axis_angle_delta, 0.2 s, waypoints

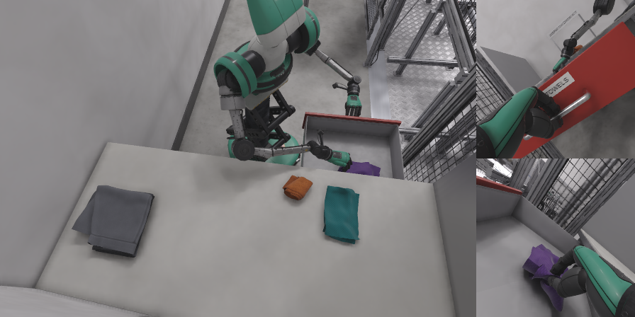R 552 18 750, 28 21 -94, 76 54 35, 0, tips 17 39 123, 21 54 126, 7 53 126, -12 48 122, -27 49 109. L 394 281 722, 37 -52 -77, -44 63 -64, 0, tips 17 -40 123, 23 -53 125, 6 -52 125, -12 -56 121, -27 -55 109. Base. Camera 709 -722 1950, -40 29 -87, 68 72 -8

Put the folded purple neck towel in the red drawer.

right position: -0.3 -0.2 -0.3; rotation: -0.10 0.99 0.00 0.5; gripper: 0.0; thumb: 0.4 3.6 -2.0; index: -0.1 -2.4 -1.2; middle: -0.1 -1.2 -0.6; ring: 0.0 0.0 0.0; little: 0.0 0.0 0.0
left position: 0.1 0.2 0.3; rotation: -0.60 0.66 0.45 0.7; gripper: 0.0; thumb: 0.4 -3.5 -2.0; index: -0.3 1.8 -0.9; middle: -0.1 0.9 -0.5; ring: 0.1 0.4 -0.2; little: 0.0 0.4 -0.1
base: 0.0 0.0 0.0
